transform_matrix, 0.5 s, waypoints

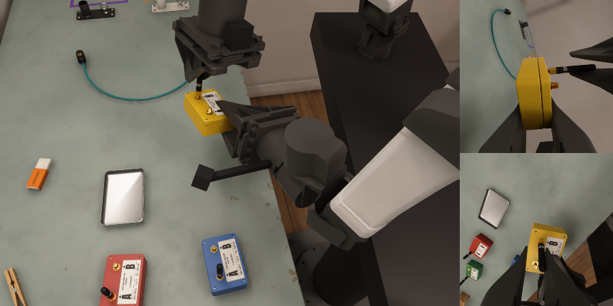R 420 -99 185, 14 23 -96, -83 -50 -24, 22. L 384 -71 126, 42 -89 -15, -13 -22 97, 27. Camera 381 296 559, -2 -56 -83, -100 2 1
right matrix: 0.534 -0.833 0.143 0.420 -0.837 -0.497 0.227 -0.099 -0.118 -0.241 -0.963 0.185; gripper: 0.022
left matrix: 0.897 -0.126 0.424 0.384 0.392 -0.218 -0.894 -0.071 0.206 0.968 -0.146 0.126; gripper: 0.027

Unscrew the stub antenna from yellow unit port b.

right matrix: -0.462 -0.876 0.137 0.421 -0.842 0.482 0.241 -0.102 -0.277 -0.004 -0.961 0.183
left matrix: 0.895 -0.125 0.427 0.384 0.395 -0.219 -0.892 -0.071 0.205 0.968 -0.146 0.125; gripper: 0.017
